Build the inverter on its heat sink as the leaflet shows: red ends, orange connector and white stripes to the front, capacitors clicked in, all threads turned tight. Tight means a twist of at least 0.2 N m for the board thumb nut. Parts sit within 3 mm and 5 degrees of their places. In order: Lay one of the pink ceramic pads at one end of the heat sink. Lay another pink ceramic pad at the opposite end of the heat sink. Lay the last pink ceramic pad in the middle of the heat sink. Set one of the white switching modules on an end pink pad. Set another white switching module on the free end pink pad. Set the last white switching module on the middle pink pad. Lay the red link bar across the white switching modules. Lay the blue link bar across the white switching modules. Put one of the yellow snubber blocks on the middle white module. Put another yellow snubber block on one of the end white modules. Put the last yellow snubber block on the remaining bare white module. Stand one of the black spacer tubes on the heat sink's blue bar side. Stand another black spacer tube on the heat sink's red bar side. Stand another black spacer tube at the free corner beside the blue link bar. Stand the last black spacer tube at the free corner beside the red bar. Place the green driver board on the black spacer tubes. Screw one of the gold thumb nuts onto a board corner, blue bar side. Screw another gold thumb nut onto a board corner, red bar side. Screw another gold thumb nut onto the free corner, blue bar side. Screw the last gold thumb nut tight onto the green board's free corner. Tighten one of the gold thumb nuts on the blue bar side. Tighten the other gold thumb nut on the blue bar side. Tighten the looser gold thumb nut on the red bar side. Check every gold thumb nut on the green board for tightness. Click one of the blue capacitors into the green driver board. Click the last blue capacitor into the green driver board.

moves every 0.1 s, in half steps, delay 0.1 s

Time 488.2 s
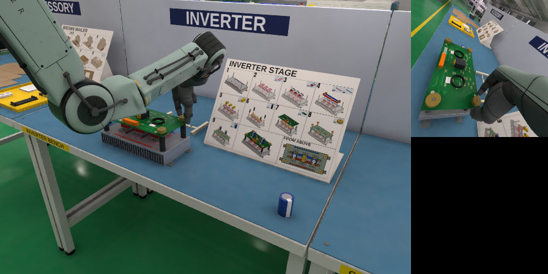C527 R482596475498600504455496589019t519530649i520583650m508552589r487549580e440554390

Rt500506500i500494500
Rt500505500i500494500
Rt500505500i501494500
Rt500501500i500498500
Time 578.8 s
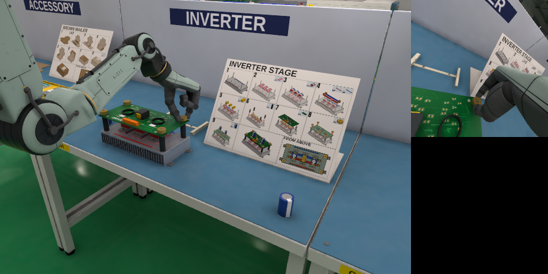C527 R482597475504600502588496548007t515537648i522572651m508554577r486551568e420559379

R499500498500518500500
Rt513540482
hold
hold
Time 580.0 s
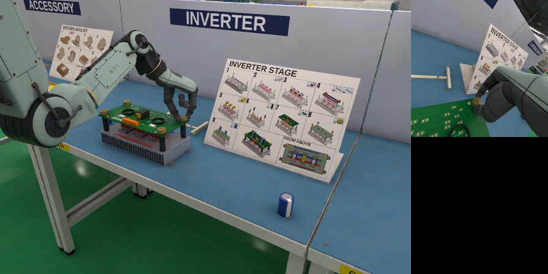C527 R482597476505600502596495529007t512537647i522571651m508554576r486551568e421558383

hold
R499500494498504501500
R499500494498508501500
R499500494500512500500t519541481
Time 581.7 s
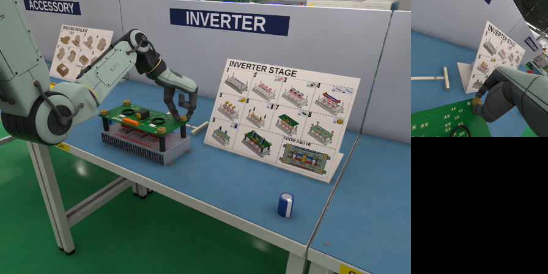C527 R482596475504600501597496522008t516536648i522571651m508554576r486551568e421558385

R499500498500506500500t516531488i505471487
R497500495500508500500t505509498i501491497
Rt500499500i500501500
R500502496498506501500
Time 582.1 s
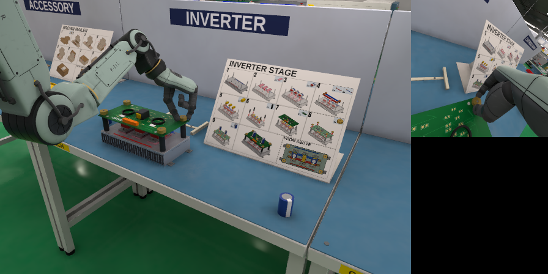C527 R482596475504600502598496520010t515535648i522574651m508554576r486551568e421558385

Rt501499500
R497496499499500498500t500499500i500499499
R495474503499494498500t500496500i500501499
R486448509500486500500t501494500i499506499m500500502r500498504
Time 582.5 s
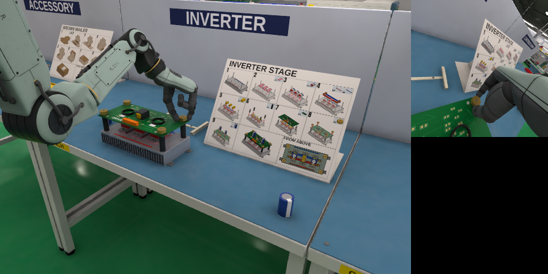C527 R482594475504600501598496520013t516533648i521576651m508554576r486551568e421558385

R468442522500468500500t502493500i498509499m500500505r500499506
R451452532500448500500t502494501i498509500m500498509r500499506
R443468538500438500500t502498501m500498509r500499507
R439482540501436502500i500501500m500499505
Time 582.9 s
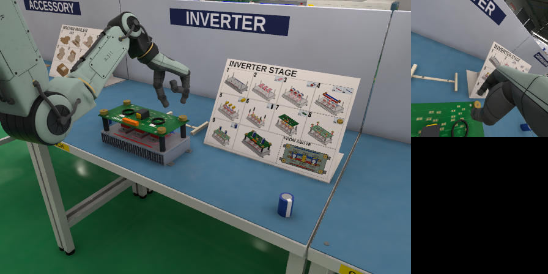C527 R472584481504600502585495552024t518526649i520586650m509552585r486549575e420558384

R439492540501436502500m499500503r500499504
R441498539501436502500t501501500m499500503
R441500539501436502500
R443500538501438502500m500501502r500500501
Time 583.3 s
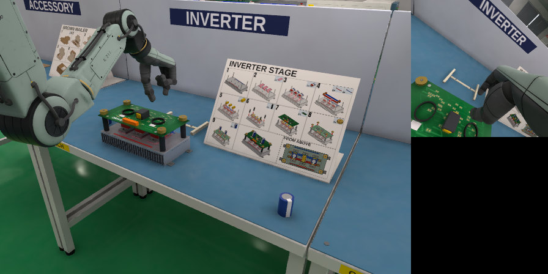C527 R459583490503600503550496586023t519527649i520585650m508551589r486548579e420558384

R445502537501438502500
R445502539501438502500
R444502540501438502500
R441506539501438502500
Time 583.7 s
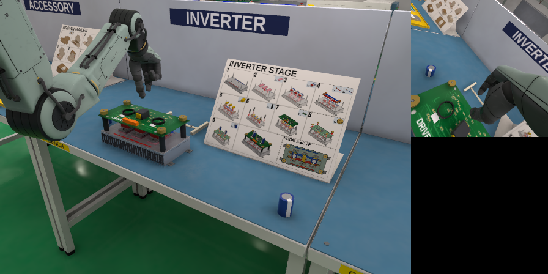C527 R446583498502600504505496600023t519527649i520585650m508552590r486548580e422557390

R441510539502438504500
R443516538500438504500
R448530536499442503500
R455542530501452502500
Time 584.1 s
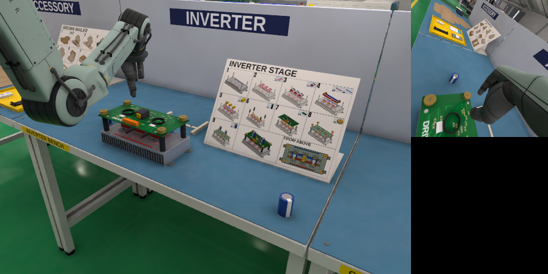C527 R434587507499600504460496592023t519527649i520585650m508552590r486548580e425553400

R472550520501470502500
R488550508501486502500
R497532499
R499512498
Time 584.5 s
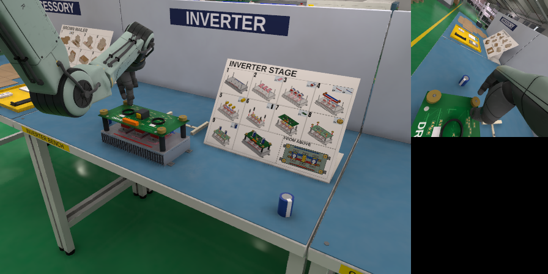C527 R430596509498600504447496585023t519527649i520585650m508552590r486548580e426552403

R500502500
hold
Rt500502500i500499500
Rt500506500i500495500
R503500501
Rt500505500i500495500
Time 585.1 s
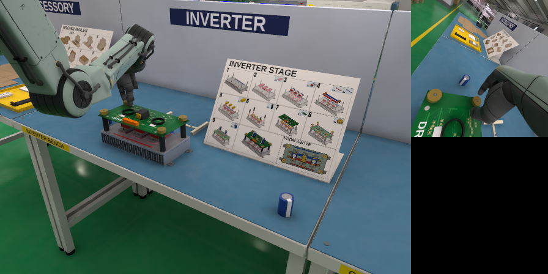C527 R430596509498600504447496585018t519530649i520583650m508552590r486548580e426552403

Rt500505500i501495500
Rt500505500i501495500
Rt500505500i501495500
Rt500500499i500495500
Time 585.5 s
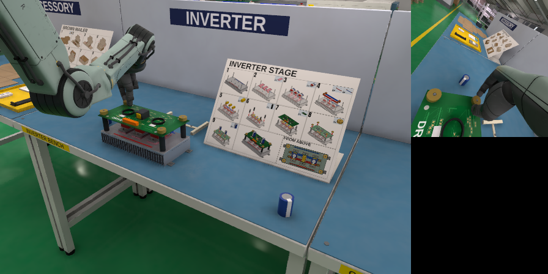C527 R430596510498600504447496585010t520536649i521577650m508552590r486548580e426552403

Rt500504499i500496499
Rt501512497i501489497m500500497r500500497
Rt502520494i503483494m500499496r500500496
Rt502521493i503481493m500500496
Rt502521493i503480493m500500496r500500497
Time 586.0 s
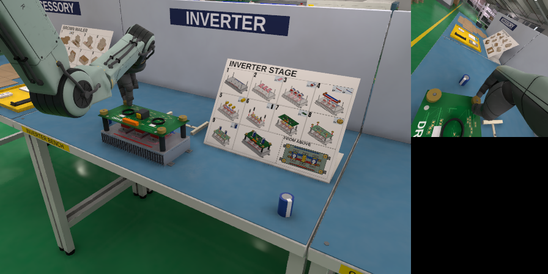C527 R430596510498600504447496585007t519538648i521575650m508552587r486549577e426552403

Rm500500496r500500497
Rt502520494m500500496r500500497
Rm500500496r500501497
Rm500500496r500501497
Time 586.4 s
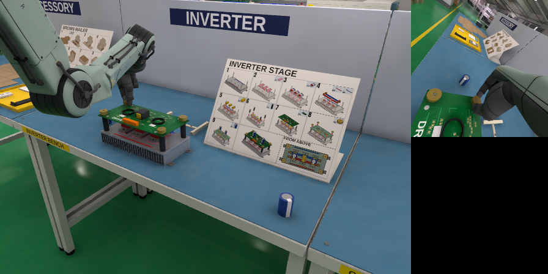C527 R430596510498600504447496585007t519538648i521575650m508552582r486549573e426552403

R500500500500502500500t503525491i504476491m500500496r500501497
R497500499500516500500t505538484i507464484m500501497r500501497
R496502497500532500500t506542481i508461481
R496502497500538500500i508461480m500501499r500501498
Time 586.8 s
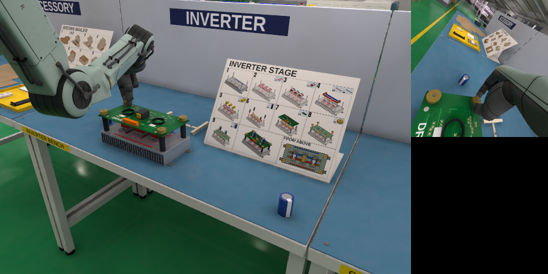C527 R430596509498600504455496589006t517538648i521574650m508553577r486550569e424553400

R497502499500536500500r500501499
R500502500500522500500t512542481r500501499
hold
hold
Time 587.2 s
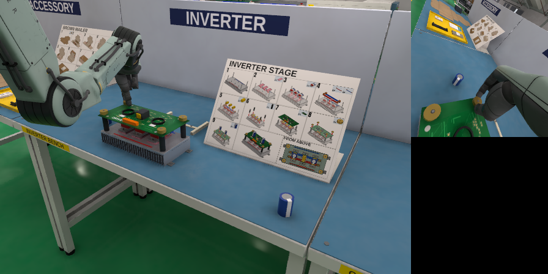C527 R429596509499600504474496596006t513539648i522574649m508554576r486551567e422555397

R503500501500508500500t515542481
R504502500500518500500
R504502500499520498500
R504500500499518498500t517542480i507462481m500500499
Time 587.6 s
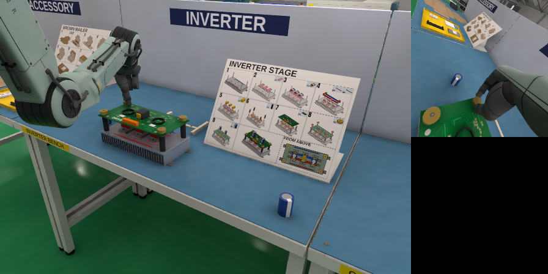C527 R429596509499600504481496598006t512539648i522574650m508554576r486552567e421555396

R504500500500512500500
hold
R493500499
Rt512538482
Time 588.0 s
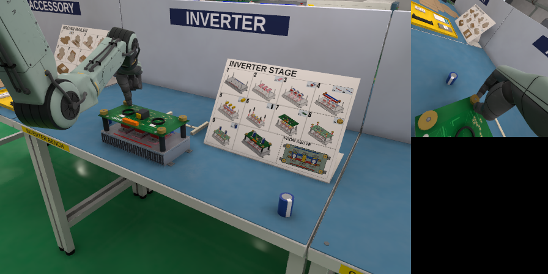C527 R432597510500600504489496599002t517542647i521572649m508554575r486552567e421555395

R496500500500500500500 B500500500
hold
hold
hold
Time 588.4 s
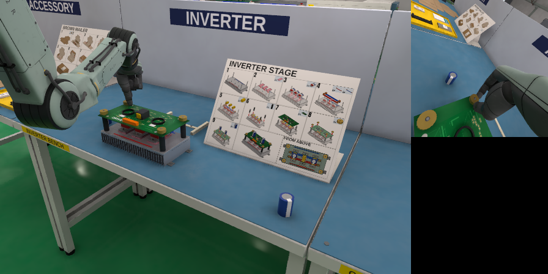C527 R432597510500600504489496599002t517542647i521572649m508554575r486552567e421555395

Rt511533486i506469486
R490498498t504514496i502486496
R486498498t500499500i500499500
Ri500500499
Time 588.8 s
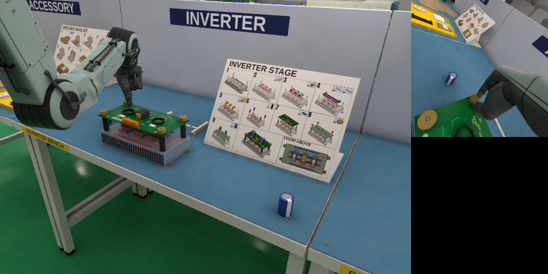C527 R431596510500600504489496599004t516541648i521574650m508554575r486552567e421555395

Ri500500499
Rt502501499
Rt503499500i500500499
Rt504494500i500505500m500500502r500499502
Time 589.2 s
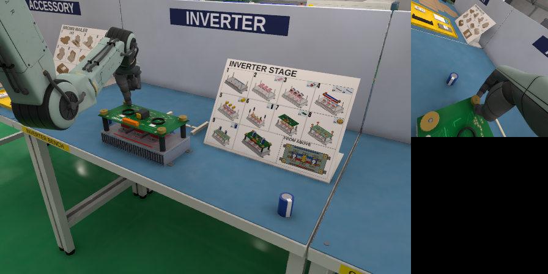C527 R430596509500600504489496599008t515538647i521576649m508554575r486552567e421555395

Rt505489501i499510501m500499506r500499506
Rt505489501i499509501m500499509r500499506
Rt501495501i499504501m500498509r500499507
Ri500499500m500500507r500499506
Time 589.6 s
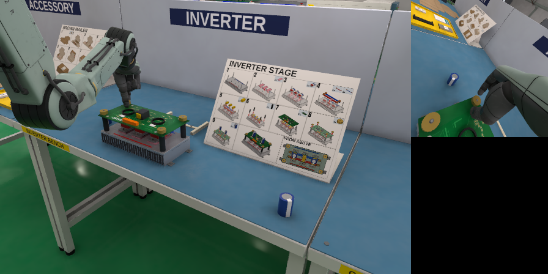C527 R430596509500600504489496599023t521527648i520586650m508552584r486550574e421555395

R500500500t499501500m500500503r500498505
Rm500501502r500499503
Rt499501500m500500502
hold
hold
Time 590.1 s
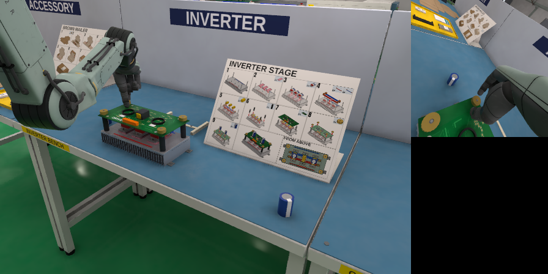C527 R430596509500600504489496599021t520528649i520584650m508552589r486548580e421555395

Rt500501500
R498500501
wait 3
Rt500503500i500496500
Rt500505500i500495500
Ri500495500
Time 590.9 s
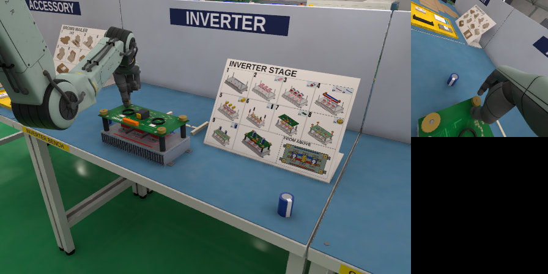C527 R430596509500600504489496599018t520530649i520582650m508552589r486548580e421555395

Rt500504500i501495500
Rt500504500i501495500
Rt500504500i501495500
Rt500499500i500497500
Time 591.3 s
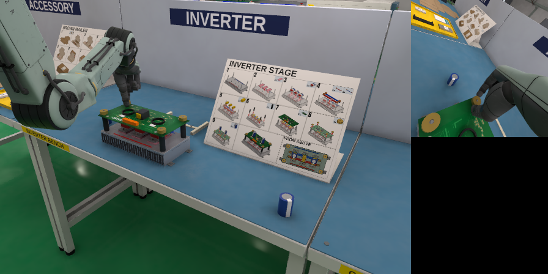C527 R430596509500600504489496599010t520534649i521576650m508552589r486548580e421555395

Rt500507498i500493498m500501499r500500499
Rt501515496i502486495m500500496r500500496
hold
Rt501515496i502487496m500500496r500500496
Rt501516495i502485495m500500496r500500497
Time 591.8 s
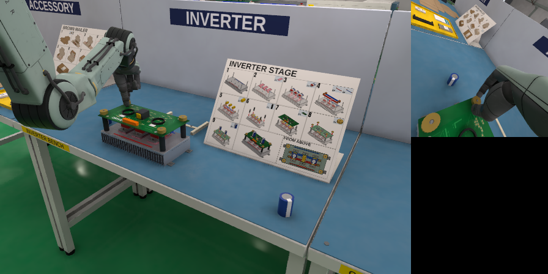C527 R430596509500600504489496599009t520536648i521574650m508552585r486549575e421555395

Rt501518495i503483495m500500496r500500497
Rt501520494i503481494m500500496r500501497
Rm500500496r500501497
Rm500500496r500501497
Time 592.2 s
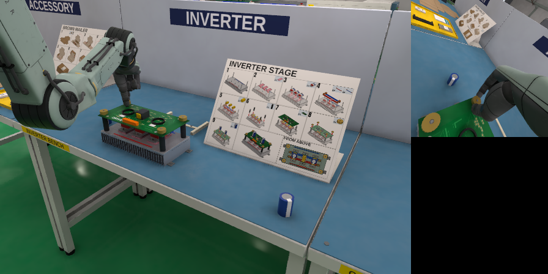C527 R430596509500600504489496599008t520536648i521574650m508553580r486549571e421555395

Rm500500497r500501497
R497498499
Rm500501498r500501498
hold
hold
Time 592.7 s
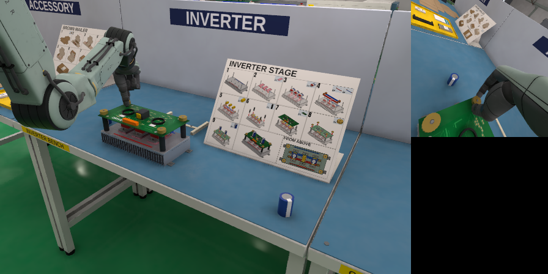C527 R430596509500600504489496599009t520536648i521574650m509553576r486551568e420556395

R498500501500516500500t503530489i505470488m500500501r500501500
R498500501500532500500t505540482i508461480
R496500500500536500500t505541481i504460479
R501500502501536497500t508542481m500501499
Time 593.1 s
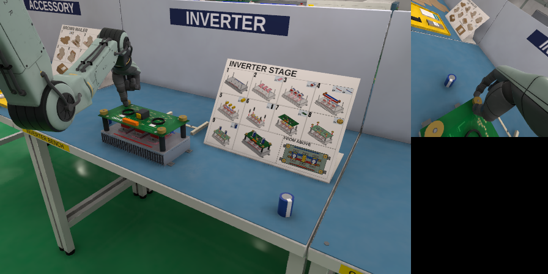C527 R428597509500600504507496600005t516538647i525571649m509553577r486552568e418556393

R509498500502524499500t510541482
R515498499t513541481i505464481
hold
hold
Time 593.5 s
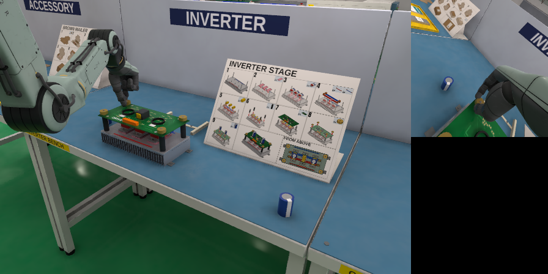C527 R427597509500600504517496599004t514539647i524569649m509554576r486552568e417556392

R502500499500500500500t514541481 B500500500
hold
Ri505468483
Rt502532484i504473484
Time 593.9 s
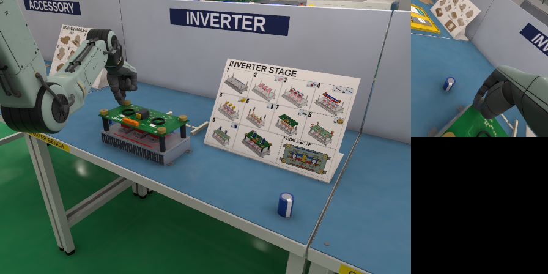C527 R426597509499600504516496599000t522548645i524560646m509554576r486552568e417556392

hold
Rt503533484i505473484
Ri505473484
Rt503532484
R521500501t502523489i504482490m500499502r500499502
R528498502498504496500t499501498i500504500m500499506r500498506
R529498502t498482502i497524505m499500508r500497511
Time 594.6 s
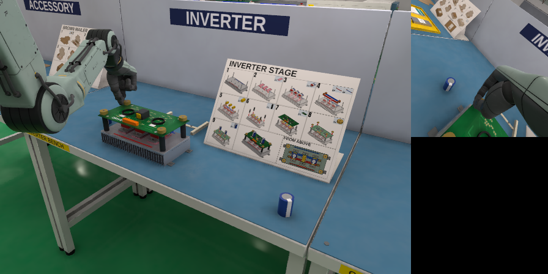C527 R426596509499600504516496599000t521547646i523559646m509554577r486551569e417556392

Rt498479502i497529505m499499510r500497508
R527496501i495534506m500499508r500499506
R529498504i495536506
Rt500498501i493537505m500500502
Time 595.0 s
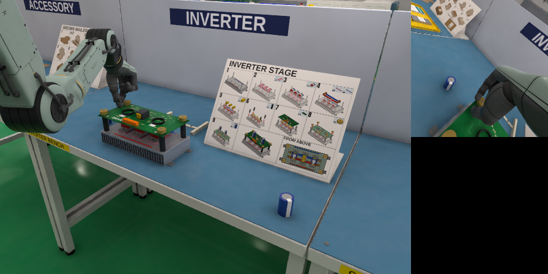C527 R426596508499600503516497599013t519527648i524565646m508552588r487548579e417556392

Rt500501500i491539504
Rt500502500i490542503
Ri490544503
R531498514503504496500i489547502
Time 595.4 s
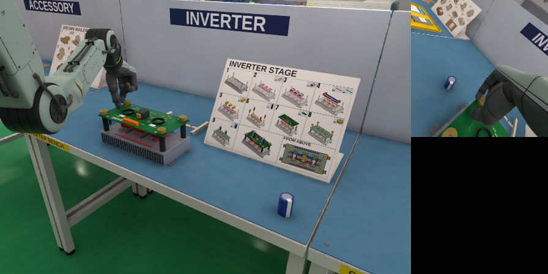C527 R425596507499600503516497599014t519527648i523568646m508552589r486548580e417556392

Rt500501501i488548502
Ri487549501
Ri496511499
R503502501i502477501
